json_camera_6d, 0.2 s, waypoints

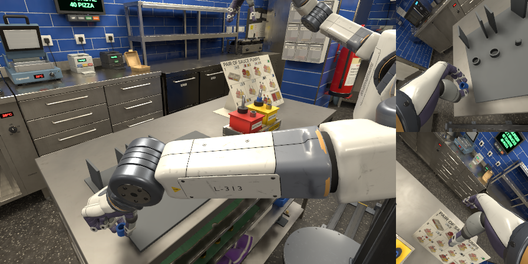R 188 -490 917, 0 89 45, -83 -25 50, 96, tips 15 -12 123, 21 106 124, 4 106 125, -13 107 122, -28 104 102. L -155 196 436, 0 89 46, 86 24 -46, 14, tips 15 -33 124, 24 -62 125, 6 -62 125, -10 -41 57, -21 -40 52. Base. Camera 421, 0 -89 -45
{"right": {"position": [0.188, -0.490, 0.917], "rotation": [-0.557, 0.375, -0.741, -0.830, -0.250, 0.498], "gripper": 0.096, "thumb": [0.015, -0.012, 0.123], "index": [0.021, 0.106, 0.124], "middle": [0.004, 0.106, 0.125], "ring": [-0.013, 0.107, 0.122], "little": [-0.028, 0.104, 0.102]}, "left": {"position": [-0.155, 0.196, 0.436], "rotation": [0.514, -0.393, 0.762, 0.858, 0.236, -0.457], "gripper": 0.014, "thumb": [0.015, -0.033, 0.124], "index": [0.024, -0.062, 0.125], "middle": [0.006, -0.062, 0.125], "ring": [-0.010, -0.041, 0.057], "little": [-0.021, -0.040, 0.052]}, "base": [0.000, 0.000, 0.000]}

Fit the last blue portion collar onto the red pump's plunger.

{"right": {"position": [0.188, -0.490, 0.917], "rotation": [-0.557, 0.375, -0.741, -0.830, -0.250, 0.498], "gripper": 0.096, "thumb": [0.015, -0.012, 0.123], "index": [0.021, 0.106, 0.124], "middle": [0.004, 0.106, 0.125], "ring": [-0.013, 0.107, 0.122], "little": [-0.028, 0.104, 0.102]}, "left": {"position": [-0.135, 0.146, 0.446], "rotation": [0.581, -0.373, 0.723, 0.814, 0.266, -0.516], "gripper": 0.000, "thumb": [0.016, -0.043, 0.121], "index": [0.023, -0.057, 0.123], "middle": [0.006, -0.057, 0.123], "ring": [-0.010, -0.041, 0.057], "little": [-0.021, -0.041, 0.051]}, "base": [0.000, 0.000, 0.000]}
